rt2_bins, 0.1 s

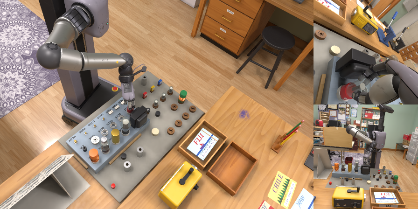R 430 -271 133, 2 1 -100, 58 -82 1, 21, tips 13 21 104, 21 54 105, 6 55 104, -9 36 47. Base. Camera 733 -843 1089, -17 54 -82, 89 44 11

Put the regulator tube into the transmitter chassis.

0 128 128 127 128 128 128 236 128 128 128 128 128 128 128 128 128 128 128 128 128 128 128
